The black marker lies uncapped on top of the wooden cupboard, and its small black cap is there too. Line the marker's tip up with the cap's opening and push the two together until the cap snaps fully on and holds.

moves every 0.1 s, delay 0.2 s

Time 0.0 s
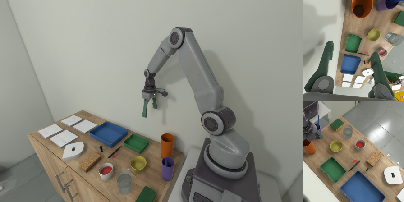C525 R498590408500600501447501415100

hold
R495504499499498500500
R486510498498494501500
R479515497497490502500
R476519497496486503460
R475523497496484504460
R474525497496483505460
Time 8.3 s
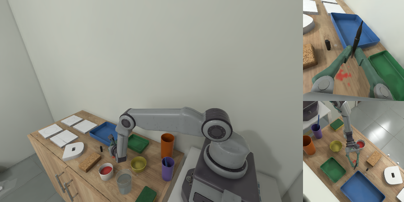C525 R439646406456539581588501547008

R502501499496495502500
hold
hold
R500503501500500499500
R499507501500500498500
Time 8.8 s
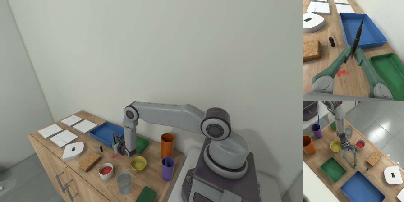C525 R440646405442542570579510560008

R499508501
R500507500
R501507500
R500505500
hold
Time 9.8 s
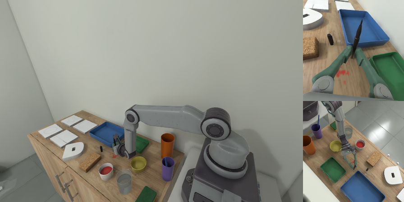C525 R440649406443543570580508560008

R500500500500500500500
hold
R501499499
R504497495
R507494491
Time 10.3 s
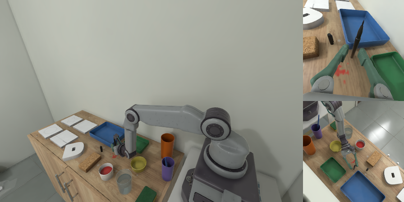C525 R440650406443543570579508560027

R508492486500499499500
R506491482500499498500
R494491478499498493500
R481491477499497488500
R469492483498497486500
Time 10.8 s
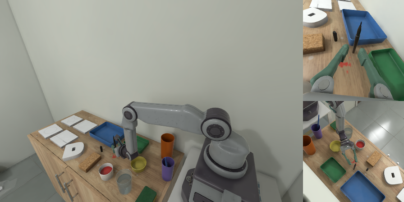C525 R443646399443545569579506561027

R463495493496499487500
R462500504491500490500
R467504511488500493500
R476506512488499496500
R486506508490499498500
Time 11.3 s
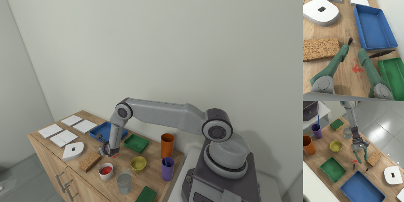C525 R426644395453563562577495563027

R495504504495499499500
hold
hold
R500500501500500500500
hold
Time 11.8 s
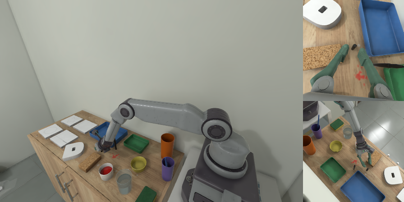C525 R421646398454571554576500565027

hold
hold
hold
hold
hold
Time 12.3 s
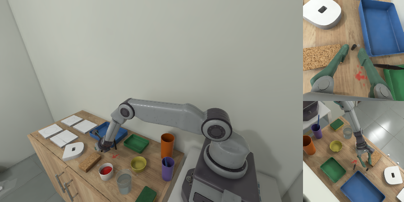C525 R421646398454571554576500565027

hold
hold
hold
hold
hold
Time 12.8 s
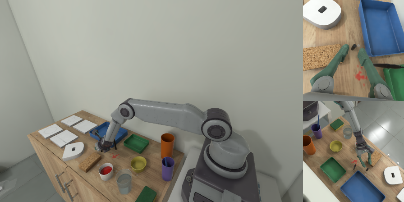C525 R421646398454571554576500565027

hold
hold
hold
hold
hold
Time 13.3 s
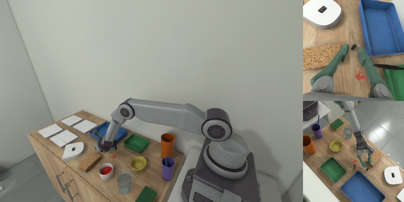C525 R421646398454571554576500565027

hold
R496503505
R492506510
R493511510
R495513506
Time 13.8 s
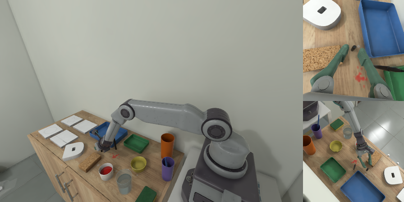C525 R419646399454570554576500565027

R496512504
R497509502
R499505501
R500502500
hold
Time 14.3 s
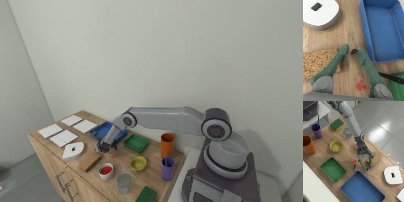C525 R417652402454571554576500565027

hold
hold
hold
hold
hold
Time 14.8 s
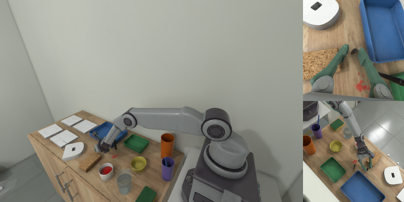C525 R417652402454571554576500565027

hold
hold
R500500500500500500473
hold
hold
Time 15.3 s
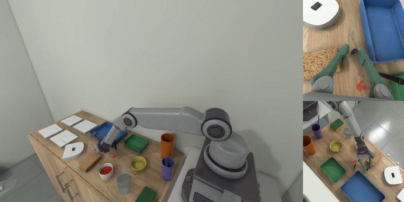C525 R417652402454571554576500565027

hold
hold
R500498500
R501494499
R503488499500502500500
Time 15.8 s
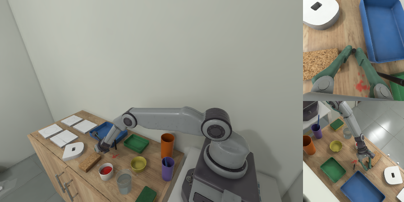C525 R417652402454571554576500565010

R505483500500506500500
R508474502500510500500
R513464504500514500500
R519459506500516500500
R523458508500516500500
